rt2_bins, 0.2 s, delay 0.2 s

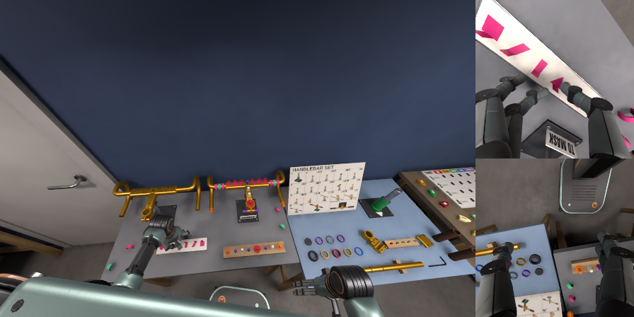R 203 -270 944, -2 2 -100, -6 100 2, 126, tips 0 -75 146, 12 74 147, -12 74 147. L 325 328 830, -3 0 -100, -75 66 2, 35, tips 0 17 146, 12 -52 147, -12 -16 147. Base. Head 6 47. Camera 130 9 1693, 68 7 -73, 11 -99 0

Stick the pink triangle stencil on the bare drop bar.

0 128 128 128 128 128 128 0 128 128 128 128 128 128 128 128 128 128 128 128 128 128 128 210 128 126 128 128 128 128 128 130 127 128 128 128 128 128
